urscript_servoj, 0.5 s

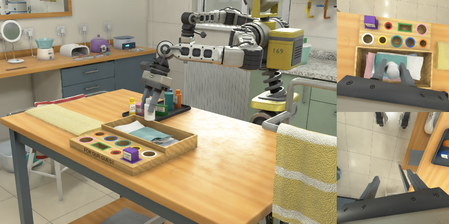R joints 100 10 -92 86 -80 90 -121, 429 25 183, 0 1 -100, -31 95 1, 75. L joints 97 125 -92 96 70 -78 -135, 163 711 144, 12 37 -92, 96 -29 0, 36. Torso joints 433. Base. Camera -643 1752 553, 54 -78 -31, -82 -57 1
servoj([1.7431, 0.1670, -1.6082, 1.5047, -1.3985, 1.5675, -2.1183]) # right
rq_move(81) # right
servoj([1.7005, 2.1806, -1.6105, 1.6749, 1.2274, -1.3578, -2.3496]) # left
rq_move(172) # left
set_torso([0.433])
set_base([0.000, 0.000, 0.0000])

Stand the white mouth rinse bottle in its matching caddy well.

servoj([1.7087, 2.1260, -1.6026, 1.3440, 1.2159, -1.3327, -2.4097]) # left
rq_move(178) # left
set_base([0.000, 0.000, 0.0001])
